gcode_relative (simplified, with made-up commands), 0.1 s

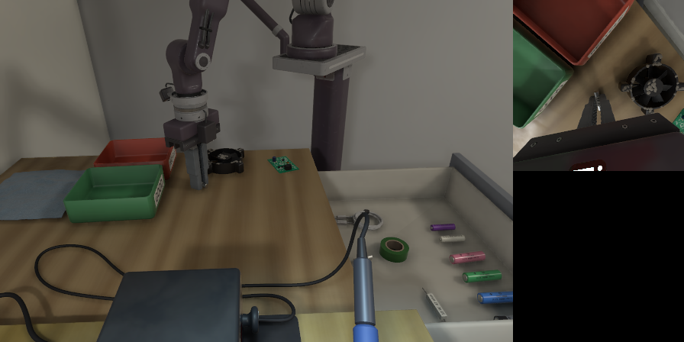R 507 -33 787, 0 0 -100, -100 -9 0, 10. Camera 951 466 1163, -69 -54 -48, -60 80 -3

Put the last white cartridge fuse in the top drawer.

G91 G1 X-2.5 Y6.8 Z6.6 A0.0 B0.0 C0.0 S0.0
